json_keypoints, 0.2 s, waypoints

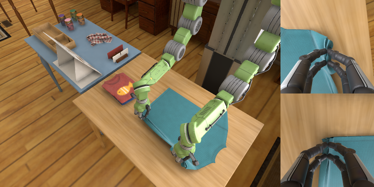R 527 -150 36, 0 0 -100, -100 0 0, 0, tips 18 -6 147, 18 9 147, -18 7 147, -18 -8 148. L 587 176 74, 1 0 -100, 92 -38 1, 0, tips 18 6 147, 18 -8 147, -18 -8 147, -18 8 147. Base. Camera 934 279 972, -43 -46 -78, -70 71 -4
{"right": {"points": [526.2, -149.6, 156.1, 536.7, -149.6, 36.1, 516.7, -149.6, 36.0], "thumb": [18.4, -5.7, 147.5], "index": [18.4, 9.1, 147.1], "middle": [-18.4, 6.7, 147.4], "ring": [-18.4, -7.8, 147.6]}, "left": {"points": [586.1, 176.2, 194.5, 596.4, 172.3, 74.5, 577.9, 180.0, 74.4], "thumb": [18.1, 6.2, 146.8], "index": [18.4, -8.3, 146.8], "middle": [-18.4, -7.7, 147.2], "ring": [-18.4, 8.0, 147.1]}, "base": [0.0, 0.0, 0.000]}

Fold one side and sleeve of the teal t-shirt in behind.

{"right": {"points": [521.1, -150.0, 161.3, 531.3, -150.1, 41.3, 511.3, -150.2, 41.3], "thumb": [18.4, 24.5, 127.7], "index": [18.4, -31.4, 118.6], "middle": [-18.4, -33.8, 118.0], "ring": [-18.4, 32.3, 117.4]}, "left": {"points": [570.7, 176.0, 209.6, 580.2, 173.1, 89.6, 561.2, 179.3, 89.6], "thumb": [18.2, -22.7, 128.2], "index": [18.4, 31.1, 119.2], "middle": [-18.4, 31.8, 118.7], "ring": [-18.4, -31.6, 118.5]}, "base": [0.1, 0.1, 0.000]}
